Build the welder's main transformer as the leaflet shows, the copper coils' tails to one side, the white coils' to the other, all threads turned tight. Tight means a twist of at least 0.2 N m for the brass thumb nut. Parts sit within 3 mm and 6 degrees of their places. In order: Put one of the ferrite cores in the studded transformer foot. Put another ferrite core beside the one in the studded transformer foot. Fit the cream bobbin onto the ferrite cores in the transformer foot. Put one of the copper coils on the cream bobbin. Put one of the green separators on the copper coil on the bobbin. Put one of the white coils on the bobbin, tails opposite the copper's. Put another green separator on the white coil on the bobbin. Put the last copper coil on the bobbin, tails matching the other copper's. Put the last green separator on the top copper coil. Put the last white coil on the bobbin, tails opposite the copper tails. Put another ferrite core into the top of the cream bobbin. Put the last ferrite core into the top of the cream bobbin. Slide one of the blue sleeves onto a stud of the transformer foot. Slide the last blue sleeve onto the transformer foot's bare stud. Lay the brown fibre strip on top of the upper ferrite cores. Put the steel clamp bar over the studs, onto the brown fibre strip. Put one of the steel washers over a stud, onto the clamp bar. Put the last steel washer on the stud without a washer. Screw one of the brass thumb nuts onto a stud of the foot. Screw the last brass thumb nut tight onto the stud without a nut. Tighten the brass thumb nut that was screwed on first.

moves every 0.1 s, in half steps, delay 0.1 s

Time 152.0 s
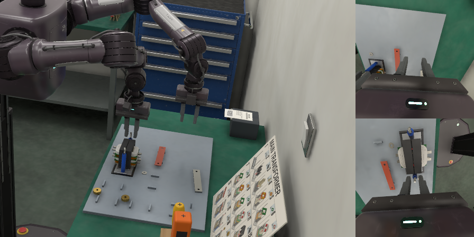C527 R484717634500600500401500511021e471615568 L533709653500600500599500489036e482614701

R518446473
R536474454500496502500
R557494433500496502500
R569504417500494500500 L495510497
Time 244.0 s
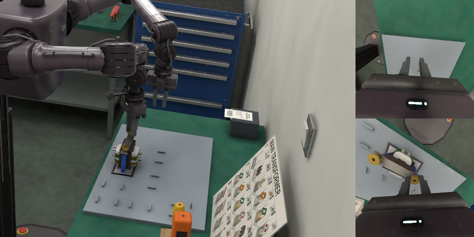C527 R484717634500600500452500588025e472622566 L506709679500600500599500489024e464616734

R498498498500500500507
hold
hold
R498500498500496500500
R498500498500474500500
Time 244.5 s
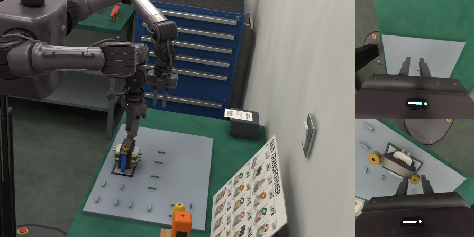C527 R484717634500600500452500588035e472622566 L506709679500600500599500489024e464616734

R498498498500448500500e497482510
R498498498500424500500
R498498498500408500500
R496498499500402500500e494468513
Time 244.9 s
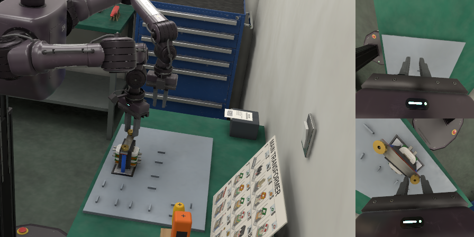C527 R484717634500600500424500565032e472619567 L506709679500600500599500489024e464616734

R498498498502398500500
R498498498502398500500
R498500498500400500500
R498498498500400500500e491470522
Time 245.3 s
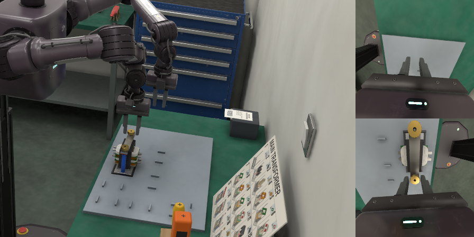C527 R484717634500600500400500493032e470612569 L506709679500600500599500489024e464616734

R498498498500400500500
R498498498500400500500
R498498498500400500500e489470520
R498498498502400500500
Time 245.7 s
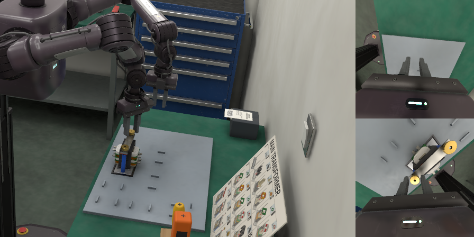C527 R484717634499600499433499426032e468606573 L506709679500600500599500489024e464616734

R498500498502400500500
R500500498500400500500e484472527
R498498498500400500500
R498498498502400500500e493490509
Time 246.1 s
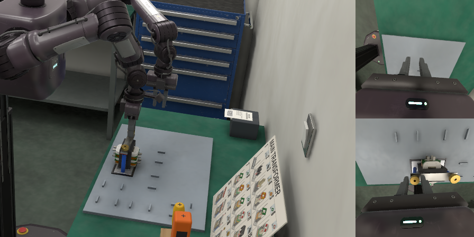C527 R484717634500600500514500401032e464597579 L506709679500600500599500489024e464616734

R496498499502400500500e505506495
R498498498500400500500e504504499
R498498498500398500500e501502504
R498500498500398500500e500502502
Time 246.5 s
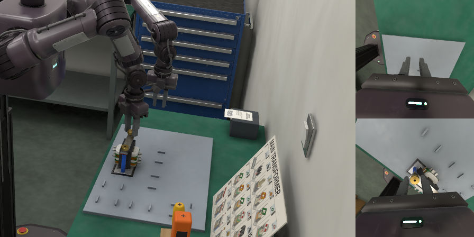C527 R484717634500600500573500431032e464598579 L506709678500600500599500489024e464616734

R498498500502400500500e502504500
R498498498502400500500e502504500
R498500498500400500500e502504500
R498500498500400500500e499500506
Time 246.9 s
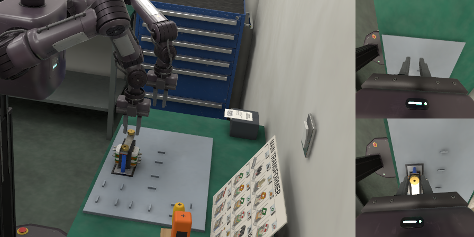C527 R484717634500600500600500502032e464597579 L506709679500600500599500489024e464616734

R498498498500400500500e501500504
R498498498500400500500e504506497
R498498498500402500500e500502502
R498498498500416500500
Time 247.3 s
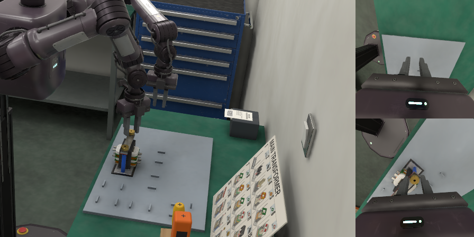C527 R484717634500600500563500578032e464597579 L506709679500600500599500489024e464616734

R498498498500436500500
R498500498500464500500
hold
hold
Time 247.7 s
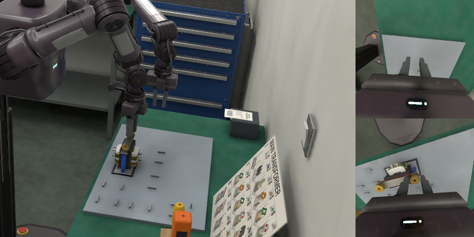C527 R484717634500600500528501596032e463595581 L506709679500600500599500489024e464616734

hold
R498498498502500500468
hold
hold
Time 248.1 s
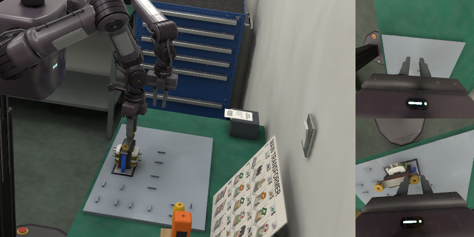C527 R484717634500600500528500596032e463595581 L506709679500600500599500489024e464616734

hold
R498498498
hold
R498498498500514498500
R498498498500540498500
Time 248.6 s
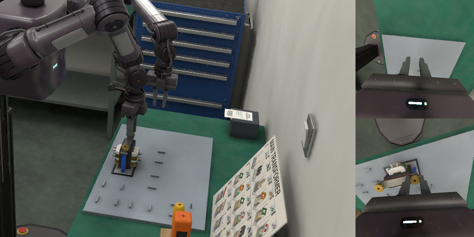C527 R484717634499600500528500596025e463595581 L506709679500600500599500489024e464616734

R498498498500566500500
R498498498500586500500
R498498498500596500500
R498498498500600500500
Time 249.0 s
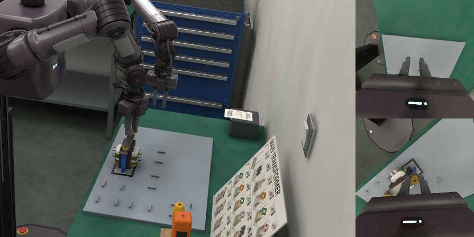C527 R484717634500600500575500567025e466601576 L506709679500600500599500489024e464616734

R498498498500600500500
R498498498500600500500
R500498498502600500500
R500498498502600500500
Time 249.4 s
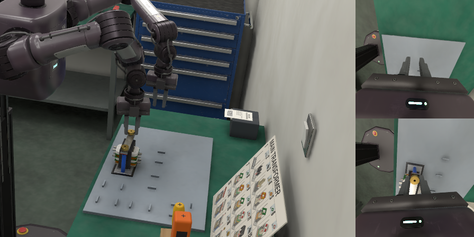C527 R484717634500600499600500506025e468606573 L506709679500600500599500489024e464616734

R498498498500600500500
R498498498500602500500e508528489
R498498498500602500500
R498498498500600500500
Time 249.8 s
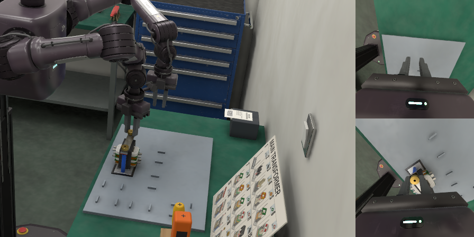C527 R484717634500600500575500434025e471613569 L506709679500600500599500489024e464616734

R498498498500600500500
R498498498500600500500
R498498498500600500500e502508498
R498498498500602500500e500498500
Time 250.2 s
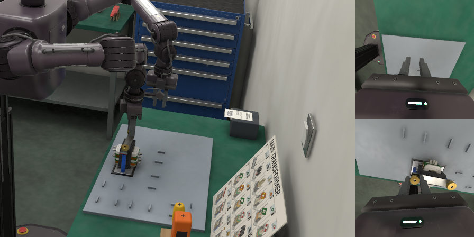C527 R484717634500600500508500400025e472620567 L506709679500600500599500489024e464616734

R498498498500602500500e499494504
R498498498500600500500e500500500
R498498498500600498500e501502504
R498498498500600500500e501500504
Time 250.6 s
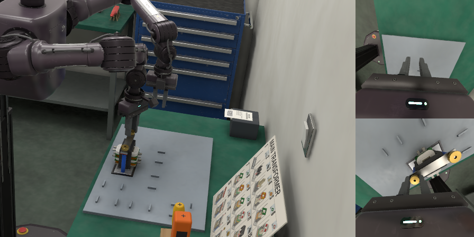C527 R484717634500600500436500423025e472619566 L506709679500600500599500489024e464616734

R498498498500600500500e500500502
R498498498500602500500e500502502
R498498498500600500500e500500500
R498498498500600500500e500500502
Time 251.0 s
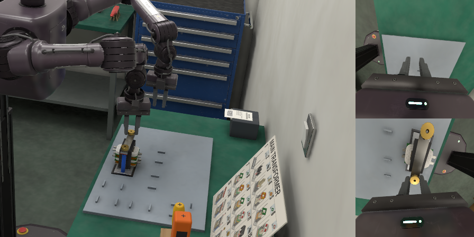C527 R484717634500600500400500500025e472619567 L506709679500600500599500489024e464616734

R498498498500600500500e501506504
R498498498500602500500e500502502
R498498498500592500500e500502502
R498498498500574500500
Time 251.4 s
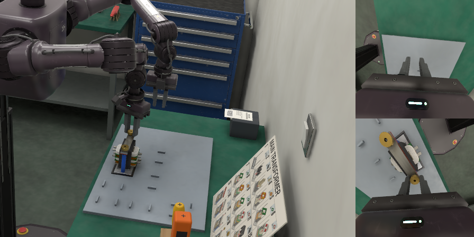C527 R484717634500600500422500563025e472619567 L506709679500600500599500489024e464616734

R498498498500550500500
R498498498500522500500
hold
hold
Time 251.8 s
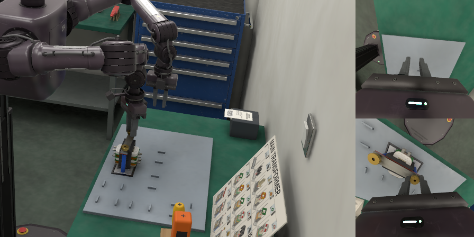C527 R484717634500600500452500588025e472621566 L506709679500600500599500489024e464616734

R498498498500500500510
R498498498500500500507
hold
hold
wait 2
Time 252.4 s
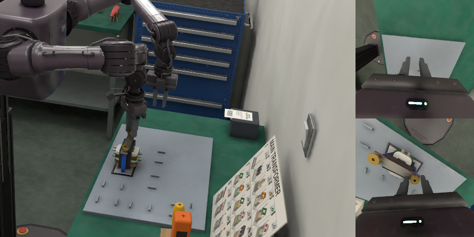C527 R484717634500600500452500588032e472621566 L506709679500600500599500489024e464616734

R498498498500496500500
R498498498500474500500
R498500498500448500500
R498500498500424500500e497476508
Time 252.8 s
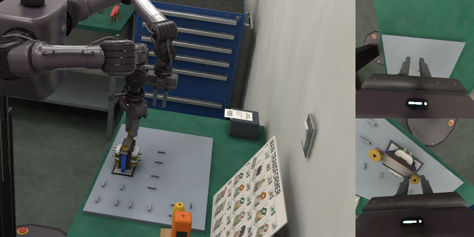C527 R484717634500600500435500576032e472620567 L506709679500600500599500489024e464616734

R496500499500408500500
R498498498502402500500
R497498496502400500500e493472509
R497498496500398500500
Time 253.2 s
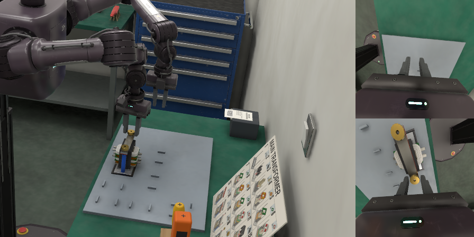C527 R484717634500600500403500522032e471616568 L506709679500600500599500489024e464616734

R498498498500400500500
R498498500500400500500e491470520
R498498498500400500500
R498498498500400498500
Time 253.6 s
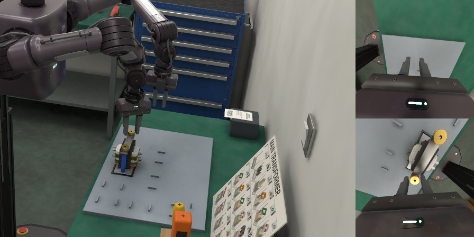C527 R484717634500600500415499448032e469609572 L506709679500600500599500489024e464616734

R498500498502400500500e489472520
R498500498502400500500
R498498498500400500500
R498498498500400500500e484472527
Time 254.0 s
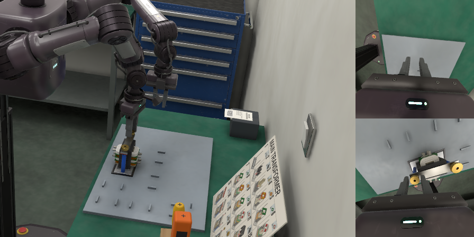C527 R484717634500600500475500403032e467602576 L506709679500600500599500489024e464616734

R498498498500398500500e488480518
R498498498500400500500e497494507
R498498498502400500500e502502500
R498498498502400500500e502504498
